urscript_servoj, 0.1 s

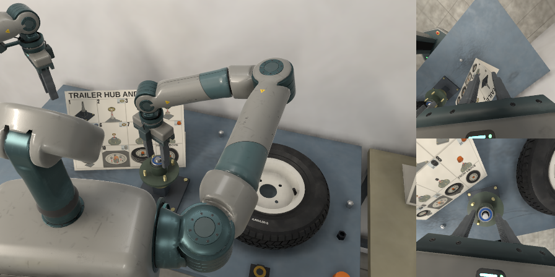R joints 101 23 -105 118 -86 76 -52, 495 -50 189, 1 0 -100, -58 -82 0, 60. L joints 112 46 -106 92 -75 90 -4, 637 318 322, -1 0 -100, 74 67 -1, 37. Torso joints 746. Base. Camera -266 -266 1086, 69 5 -72, 8 -100 1
servoj([1.7666, 0.4021, -1.8401, 2.0521, -1.5062, 1.3195, -0.9101]) # right
rq_move(136) # right
servoj([1.9612, 0.8067, -1.8454, 1.6081, -1.3008, 1.5771, -0.0680]) # left
rq_move(182) # left
set_torso([0.746])
set_base([0.000, 0.000, 0.0000])

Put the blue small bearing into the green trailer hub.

servoj([1.7671, 0.4034, -1.8400, 2.0523, -1.5047, 1.3207, -0.9116]) # right
rq_move(216) # right
set_base([0.000, 0.000, 0.0003])
